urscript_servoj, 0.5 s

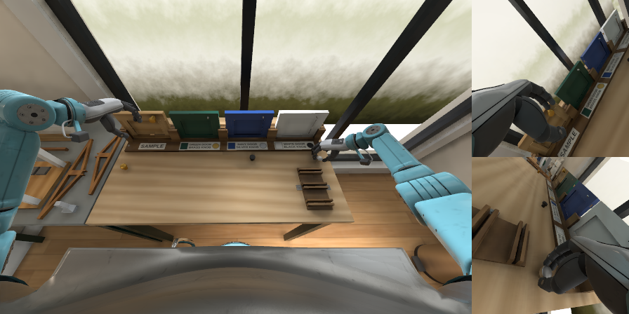R joints 44 37 -30 40 87 -67 -86, 516 -390 25, 1 0 -100, 49 87 0, 25, tips 15 28 125, 24 66 126, 6 68 125. L joints 16 49 4 116 59 -72 -1, 482 342 262, 19 -7 -98, -91 36 -21, 49, tips 15 -15 124, 24 -78 126, 7 -78 126. Torso joints 387. Base. Head 0 56. Camera 114 0 631, 56 0 -83, 0 -100 0
servoj([0.7638, 0.6525, -0.5273, 0.7036, 1.5257, -1.1746, -1.4957]) # right
rq_move(189) # right
set_thumb([0.015, 0.028, 0.125]) # right
set_index([0.024, 0.066, 0.126]) # right
set_middle([0.006, 0.068, 0.125]) # right
servoj([0.2856, 0.8610, 0.0628, 2.0268, 1.0247, -1.2566, -0.0217]) # left
rq_move(126) # left
set_thumb([0.015, -0.015, 0.124]) # left
set_index([0.024, -0.078, 0.126]) # left
set_middle([0.007, -0.078, 0.126]) # left
set_torso([0.387])
set_base([0.000, 0.000, 0.0000])
set_head([-0.0003, 0.9782])

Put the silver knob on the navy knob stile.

servoj([0.7657, 0.6504, -0.5280, 0.6995, 1.5244, -1.1733, -1.4976]) # right
rq_move(239) # right
set_thumb([0.015, 0.034, 0.123]) # right
set_index([0.023, 0.058, 0.125]) # right
set_middle([0.006, 0.063, 0.125]) # right
set_thumb([0.016, -0.015, 0.125]) # left
set_middle([0.007, -0.079, 0.126]) # left
